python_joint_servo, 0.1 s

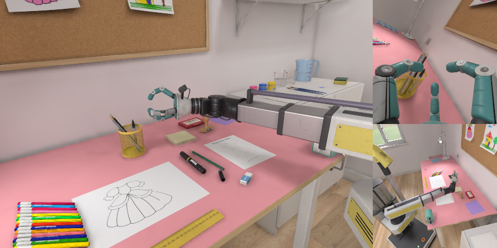R joints -57 92 120 95 -51 -6, 332 781 158, -30 95 6, 95 30 6, 50, tips 0 -33 136, 28 16 135, -28 16 135. Torso joints 413. Camera -388 504 379, 91 19 -36, 18 -98 -5
arm.servo_j([-0.995, 0.092, 0.120, 1.651, -0.883, -0.111])
arm.gripper.move(0.050)
arm.move_thumb(0.000, -0.033, 0.136)
arm.move_index(0.028, 0.016, 0.135)
arm.move_middle(-0.028, 0.016, 0.135)
torso.move(0.413)

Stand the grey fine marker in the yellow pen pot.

arm.servo_j([-0.957, 0.083, 0.110, 1.702, -0.923, -0.144])
arm.gripper.move(0.059)
arm.move_thumb(0.000, -0.037, 0.139)
arm.move_index(0.033, 0.019, 0.139)
arm.move_middle(-0.033, 0.019, 0.139)
